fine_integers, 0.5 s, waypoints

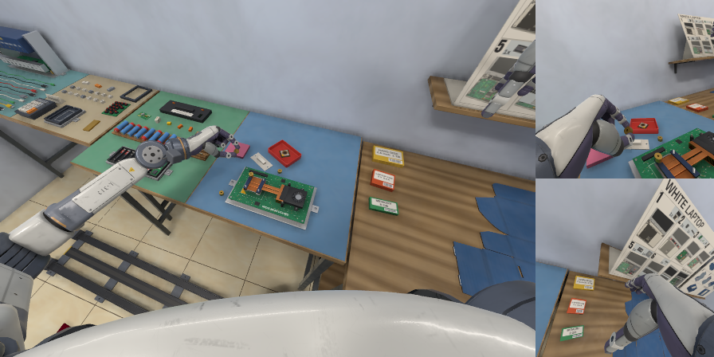R 409 -450 367, 0 0 -100, 62 -79 0, 96, tips 15 -12 123, 21 106 124, 4 106 125, -13 107 122, -28 104 102. L 556 58 130, 3 -73 -69, -75 44 -50, 3, tips 16 -33 124, 16 -58 125, 7 -45 63, -10 -42 56, -22 -42 51. Base. Head -5 54. Camera 122 -6 564, 59 -5 -81, -9 -100 0
40940,-44966,36713,-29678,-10264,-39,9600,1497,-1203,12307,2110,10564,12424,396,10633,12532,-1254,10668,12163,-2812,10437,10222,55614,5842,12986,11062,-23990,10541,338,1604,-3318,12372,1604,-5849,12523,671,-4463,6292,-998,-4243,5601,-2186,-4153,5054,0,0,0,-885,9407

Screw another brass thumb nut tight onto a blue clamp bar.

41001,-44972,36677,-29680,-10266,-23,9600,1492,-1200,12307,2112,10562,12425,393,10631,12533,-1256,10666,12164,-2813,10435,10223,54980,5961,13491,12812,-21697,11042,0,1634,-4324,12068,1764,-4810,12164,669,-4462,6279,-1044,-4189,5664,-2132,-4112,5078,-11,0,1,-885,9408
